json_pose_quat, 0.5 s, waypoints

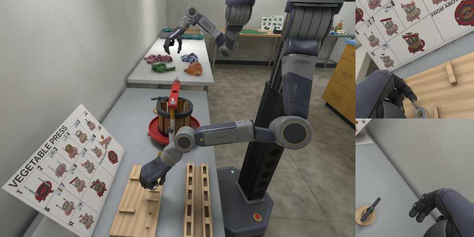R 341 -460 363, 0 0 -100, 99 12 0, 46, tips 15 16 124, 24 77 125, 7 77 125, -10 40 66, -22 39 60. L 543 255 71, 0 0 -100, -100 -7 0, 26, tips 15 -18 124, 15 -75 125, 6 -44 65, -10 -41 58, -21 -41 53. Base. Camera 548 718 666, -17 -82 -55, -98 19 1
{"right": {"position": [0.341, -0.460, 0.363], "rotation": [0.001, -0.663, -0.748, -0.001], "gripper": 0.046, "thumb": [0.015, 0.016, 0.124], "index": [0.024, 0.077, 0.125], "middle": [0.007, 0.077, 0.125], "ring": [-0.010, 0.040, 0.066], "little": [-0.022, 0.039, 0.060]}, "left": {"position": [0.543, 0.255, 0.071], "rotation": [0.002, -0.730, 0.683, 0.001], "gripper": 0.026, "thumb": [0.015, -0.018, 0.124], "index": [0.015, -0.075, 0.125], "middle": [0.006, -0.044, 0.065], "ring": [-0.010, -0.041, 0.058], "little": [-0.021, -0.041, 0.053]}, "base": [0.000, 0.000, 0.000]}

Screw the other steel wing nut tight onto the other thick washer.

{"right": {"position": [0.340, -0.461, 0.363], "little": [-0.021, 0.039, 0.060]}, "left": {"position": [0.505, 0.201, 0.159], "rotation": [-0.001, -0.637, 0.771, 0.000], "gripper": 0.011, "thumb": [0.016, -0.030, 0.122], "index": [0.016, -0.064, 0.123], "middle": [0.006, -0.044, 0.064], "ring": [-0.011, -0.042, 0.056], "little": [-0.021, -0.042, 0.051]}}
